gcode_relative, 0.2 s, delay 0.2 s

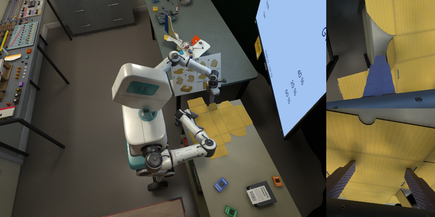R 421 77 19, 61 4 -79, -6 100 0, 103. L 560 209 55, 2 -24 -97, 7 -97 24, 0. Base. Camera 106 -502 1303, 5 51 -86, 98 -20 -7

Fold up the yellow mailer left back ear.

T1 G91 G1 X0.0 Y0.0 Z0.0 A0.0 B0.0 C0.0 S104.2
T2 G91 G1 X0.3 Y-14.9 Z-0.7 A-6.1 B-0.3 C0.0 S0.0
